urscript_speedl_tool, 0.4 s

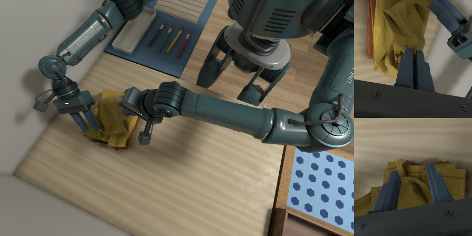R -283 569 197, 28 77 -58, -93 37 5, 38. L -142 493 223, -63 75 20, -71 -66 23, 3. Base. Camera 684, 1 93 38, 100 -1 0

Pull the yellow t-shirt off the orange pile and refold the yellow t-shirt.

speedl(in_tool([-0.002, 0.001, -0.012, -0.02, 0.00, -0.02]), a=5) # right
rq_move(150) # right
speedl(in_tool([0.003, -0.004, 0.003, 0.00, 0.00, 0.00]), a=5) # left
rq_move(255) # left
set_base([0.000, 0.000, 0.000])
